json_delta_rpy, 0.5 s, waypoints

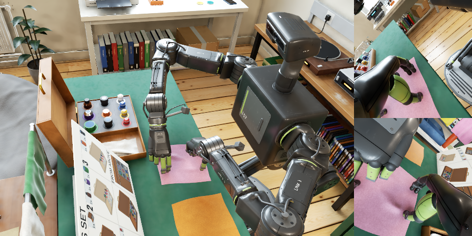R 425 5 795, -1 2 -100, 12 99 2, 55, tips 15 11 124, 24 81 126, 6 80 125, -10 40 66, -22 39 59. L 292 25 795, 0 -2 -100, 12 99 -2, 54, tips 15 -11 124, 24 -80 126, 6 -81 125, -10 -41 66, -21 -39 60. Base. Camera 633 610 1635, -27 -67 -69, -95 30 8

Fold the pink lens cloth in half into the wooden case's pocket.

{"right": {"position": {"x": 0.4, "y": -0.1, "z": -3.8}, "rotation": {"roll": 0.4, "pitch": 0.0, "yaw": 0.1}, "grip": 0.00, "thumb": {"thumb_x": 2.9, "thumb_y": 39.0, "thumb_z": -8.9}, "index": {"index_x": -1.1, "index_y": -20.6, "index_z": -3.6}, "middle": {"middle_x": -1.0, "middle_y": -20.0, "middle_z": -4.7}, "ring": {"ring_x": 0.0, "ring_y": 0.5, "ring_z": -2.5}, "little": {"little_x": 1.0, "little_y": 0.0, "little_z": -2.0}}, "left": {"position": {"x": 0.2, "y": 0.1, "z": -2.3}, "rotation": {"roll": -0.3, "pitch": 0.1, "yaw": 0.0}, "grip": 0.00, "thumb": {"thumb_x": 2.8, "thumb_y": -38.9, "thumb_z": -8.8}, "index": {"index_x": -1.1, "index_y": 20.6, "index_z": -3.5}, "middle": {"middle_x": -0.5, "middle_y": 20.0, "middle_z": -4.6}, "ring": {"ring_x": 0.0, "ring_y": 0.0, "ring_z": -3.0}, "little": {"little_x": 0.5, "little_y": 0.0, "little_z": -2.5}}, "base": {"forward": -0.1, "left": -0.1, "turn_left": 0.0}}
